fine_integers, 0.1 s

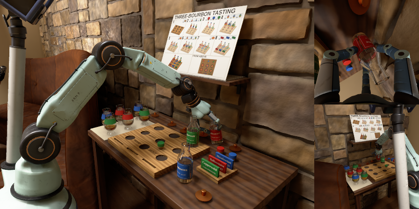R 646 -203 86, 50 -36 -79, 64 -46 61, 50, tips 0 -31 145, 32 17 146, -29 13 146. Base. Camera -148 -772 486, 60 75 -29, 78 -63 -1
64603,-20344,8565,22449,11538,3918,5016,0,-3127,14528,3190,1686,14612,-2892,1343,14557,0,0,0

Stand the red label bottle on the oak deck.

63010,-17365,10159,22473,11754,4055,3516,0,-2256,14248,1490,1086,14112,-1292,943,14057,-4,-1,0
